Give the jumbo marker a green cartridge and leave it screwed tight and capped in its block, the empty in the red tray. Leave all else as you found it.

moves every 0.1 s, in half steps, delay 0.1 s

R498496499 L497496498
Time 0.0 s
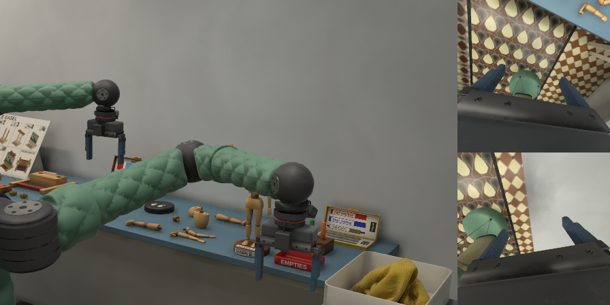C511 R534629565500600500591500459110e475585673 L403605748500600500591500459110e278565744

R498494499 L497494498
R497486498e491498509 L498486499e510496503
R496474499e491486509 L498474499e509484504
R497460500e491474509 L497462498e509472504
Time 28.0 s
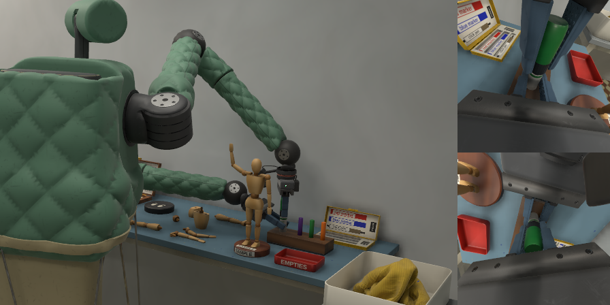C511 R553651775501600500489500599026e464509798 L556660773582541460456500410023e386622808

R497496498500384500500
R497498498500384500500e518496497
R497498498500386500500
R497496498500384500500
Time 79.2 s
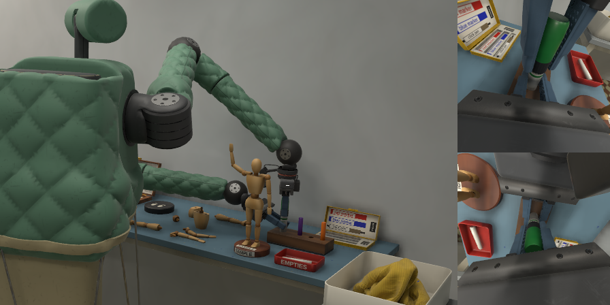C511 R553650775499600501518500598026e459516801 L556660773582541459456500410023e387622808

R499498497499612497500
R499498497498614496500e495516504
R500498496498614496500
R500498496498614496500
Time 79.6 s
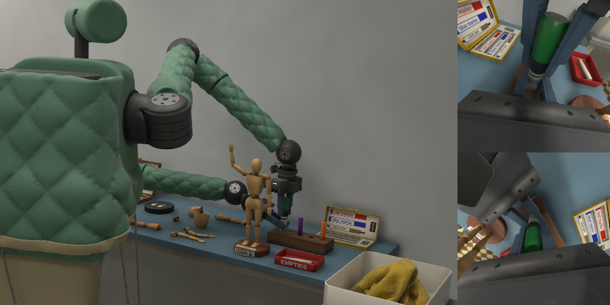C511 R553651775499600501582500557026e458517801 L556660773582541459456500410023e387622808

R500498496499614497500e494516506
R500498496497614498500
R500498496498612499500
R499498497498614499500e496520507
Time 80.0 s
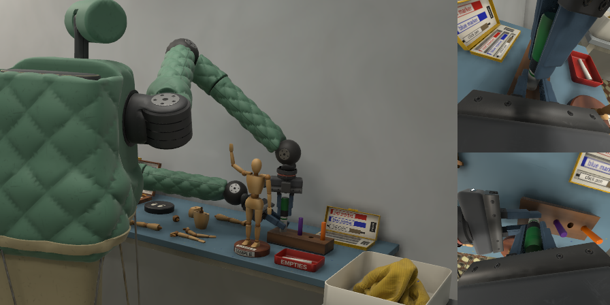C511 R554651775500600500598500480026e458518802 L556660773582541459456500410023e387622808

R498498496498612499500
R498498496498612499500e496520507
R498498496498614499500
R498496496498614499500e502516504
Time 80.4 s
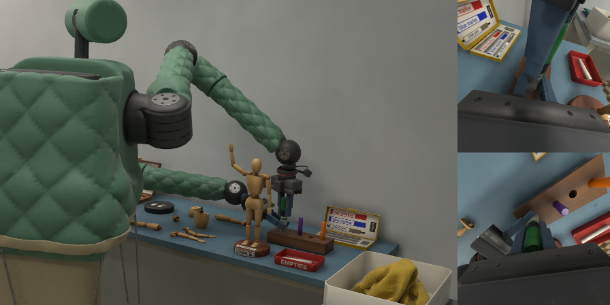C511 R554651775501600500555500416026e456519802 L556660773582541459456500410023e387622808

R498496496498606499510
R498496496498570499500
R498496496499530502500
hold
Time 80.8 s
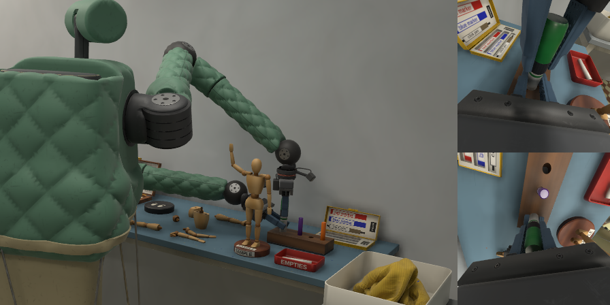C511 R554651775501600499489499401034e455520802 L556660773582541459456500410023e386622808

R498498499500500500500
hold
hold
hold
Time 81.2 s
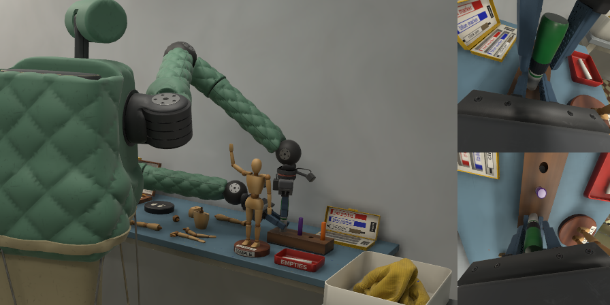C511 R554651775500600499487499401036e456520802 L556660773582541460456500410023e387622808

R498496499500456500500
R498496499500412500500e506506501
R498496499500386500500
R499496497500386500500
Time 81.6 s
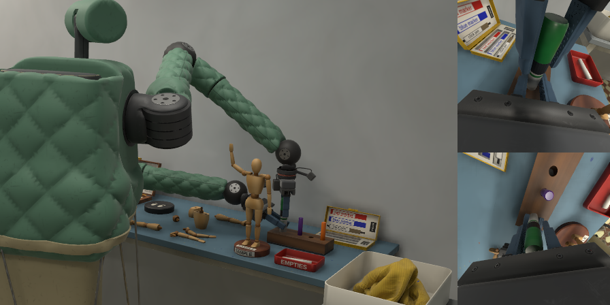C511 R554651775500600499515499401036e456520802 L556660773582541460456500410023e387622808

R499496497500388500500e508506502
R498496499500386500500
R498496499500386500500e509502501
R498498496500388500500
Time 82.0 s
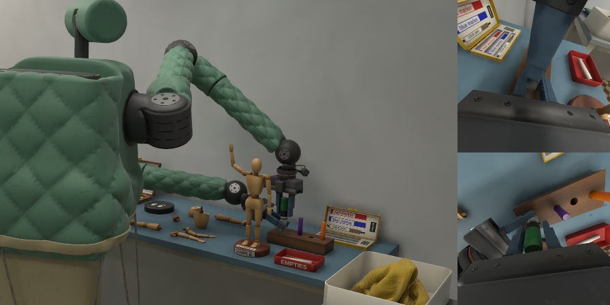C511 R554651775501600499582499443036e456519802 L556660773582541459456500410023e387622808

R498496499500386500500
R498496499500388500500e508506502
R497496498500386500500
R497496498500386500500
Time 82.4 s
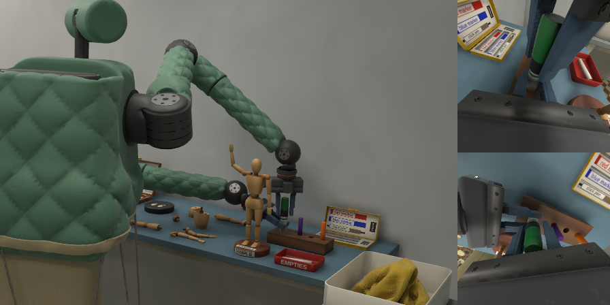C511 R554651775501600500598499518036e457518802 L556660773582541459456500410023e387622808

R497496498500386500500e509506501
R498496499500386500500
R498496499499386502500
R498496499499388502500e507510504
